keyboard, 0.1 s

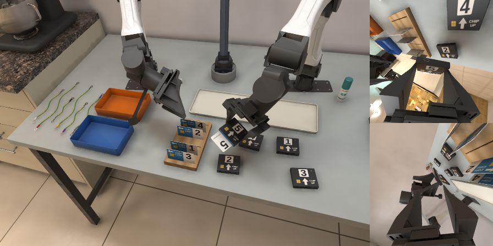R -62 534 544, 84 32 -44, -3 83 56, 54. L 92 578 512, -63 77 -13, 59 37 -72, 64. Camera 692, -7 72 69, 100 10 0

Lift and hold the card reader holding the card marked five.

R> d4 f2 s3 k2 q2 j2 x3 L> a7 r4 w5 i1 e2 j1 x10
